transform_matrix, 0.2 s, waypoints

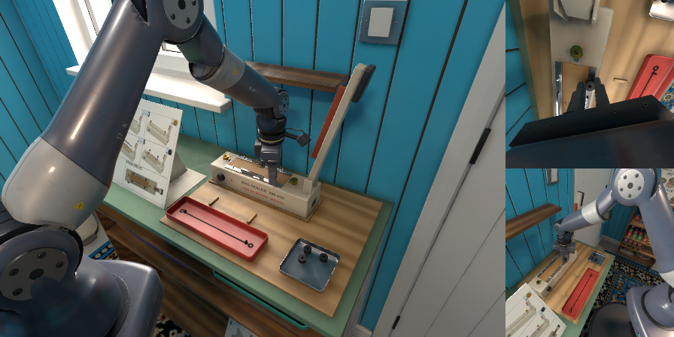R 468 -332 103, 0 0 -100, -99 12 0, 19. Base. Camera -168 -311 600, 81 4 -59, 1 -100 -6
matrix: -0.122 -0.993 0.000 0.468 -0.993 0.122 -0.004 -0.332 0.004 -0.001 -1.000 0.103; gripper: 0.019
base: 0.000 0.000 0.000

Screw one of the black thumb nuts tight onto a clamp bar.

matrix: -0.588 -0.809 0.002 0.468 -0.809 0.588 0.000 -0.333 -0.001 -0.002 -1.000 0.103; gripper: 0.015
